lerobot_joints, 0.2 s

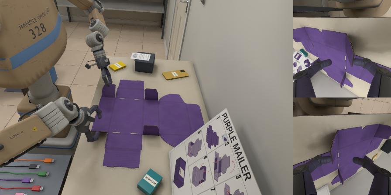R joints 21 53 -61 126 -35 -40 30, 285 -154 65, 34 47 -81, 0 86 51, 49, tips 0 -33 130, 0 33 131. L joints 34 47 -79 125 -30 -46 36, 283 111 64, 34 -47 -81, 0 86 -51, 49, tips 0 34 130, 0 -32 131. Torso joints 585. Base. Camera 450 -689 702, 2 75 -66, 100 2 6
{"right_j1.pos": 20.8, "right_j2.pos": 52.9, "right_j3.pos": -61.0, "right_j4.pos": 126.1, "right_j5.pos": -35.5, "right_j6.pos": -40.0, "right_j7.pos": 30.3, "right_grip.pos": 39, "right_thumb_x.pos": 0.0, "right_thumb_y.pos": -32.6, "right_thumb_z.pos": 129.8, "right_index_x.pos": 0.0, "right_index_y.pos": 32.7, "right_index_z.pos": 131.1, "left_j1.pos": 33.8, "left_j2.pos": 46.6, "left_j3.pos": -78.7, "left_j4.pos": 125.0, "left_j5.pos": -29.9, "left_j6.pos": -46.3, "left_j7.pos": 36.1, "left_grip.pos": 39, "left_thumb_x.pos": 0.0, "left_thumb_y.pos": 33.6, "left_thumb_z.pos": 130.4, "left_index_x.pos": 0.0, "left_index_y.pos": -32.4, "left_index_z.pos": 131.4, "t1.pos": 585.0, "forward.pos": 0.0, "left.pos": 0.0, "turn_left.pos": 0.0}

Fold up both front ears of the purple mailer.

{"right_j1.pos": 18.7, "right_j2.pos": 52.2, "right_j3.pos": -60.1, "right_j4.pos": 125.6, "right_j5.pos": -30.9, "right_j6.pos": -35.4, "right_j7.pos": 28.1, "right_grip.pos": 37, "right_thumb_x.pos": 0.0, "right_thumb_y.pos": -31.3, "right_thumb_z.pos": 130.2, "right_index_x.pos": 0.0, "right_index_y.pos": 33.1, "right_index_z.pos": 131.1, "left_j1.pos": 31.2, "left_j2.pos": 46.5, "left_j3.pos": -77.6, "left_j4.pos": 124.6, "left_j5.pos": -23.5, "left_j6.pos": -41.8, "left_j7.pos": 32.0, "left_grip.pos": 37, "left_thumb_x.pos": 0.0, "left_thumb_y.pos": 31.2, "left_thumb_z.pos": 130.1, "left_index_x.pos": 0.0, "left_index_y.pos": -32.3, "left_index_z.pos": 131.9, "t1.pos": 584.8, "forward.pos": 0.0, "left.pos": 0.0, "turn_left.pos": 0.0}
